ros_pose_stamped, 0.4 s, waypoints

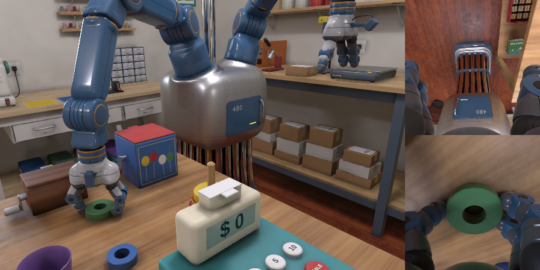R 285 -610 24, 0 -1 -100, 58 82 -1, 58, tips 0 -40 115, 16 40 117, -17 40 117. L 517 -18 317, 0 0 -100, 0 -100 0, 115, tips 0 72 116, 15 -71 117, -15 -71 117. Camera 923 -808 398, -74 60 -32, 64 77 -3
right_pose: {position: {x: 0.2849, y: -0.6096, z: 0.0239}, orientation: {x: -0.302, y: -0.953, z: 0.005, w: 0.000}}
right_gripper: {position: 0.0579}
right_thumb: {thumb_x: 0.0000, thumb_y: -0.0404, thumb_z: 0.1152}
right_index: {index_x: 0.0162, index_y: 0.0397, index_z: 0.1170}
right_middle: {middle_x: -0.0167, middle_y: 0.0405, middle_z: 0.1172}
left_pose: {position: {x: 0.5165, y: -0.0179, z: 0.3175}, orientation: {x: -1.000, y: 0.000, z: 0.000, w: 0.000}}
left_gripper: {position: 0.1146}
left_thumb: {thumb_x: 0.0000, thumb_y: 0.0720, thumb_z: 0.1156}
left_index: {index_x: 0.0152, index_y: -0.0707, index_z: 0.1173}
left_middle: {middle_x: -0.0152, middle_y: -0.0707, middle_z: 0.1173}

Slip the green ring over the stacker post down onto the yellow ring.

right_pose: {position: {x: 0.2881, y: -0.6063, z: 0.0754}, orientation: {x: -0.298, y: -0.955, z: 0.002, w: -0.002}}
right_gripper: {position: 0.0429}
right_thumb: {thumb_x: 0.0000, thumb_y: -0.0251, thumb_z: 0.1115}
right_index: {index_x: 0.0146, index_y: 0.0259, index_z: 0.1141}
right_middle: {middle_x: -0.0147, middle_y: 0.0255, middle_z: 0.1142}
left_pose: {position: {x: 0.5161, y: -0.0177, z: 0.3179}, orientation: {x: -1.000, y: 0.000, z: 0.000, w: 0.000}}
